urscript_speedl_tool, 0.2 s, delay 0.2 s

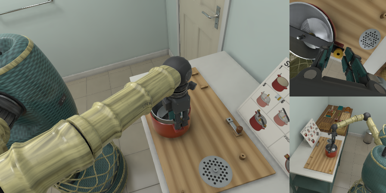R 36 570 412, 0 100 0, 36 1 -93, 38. Camera 747, -11 72 69, 99 16 0

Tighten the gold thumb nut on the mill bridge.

speedl(in_tool([0.003, 0.002, -0.004, 0.00, 0.00, -0.02]), a=5)
rq_move(214)
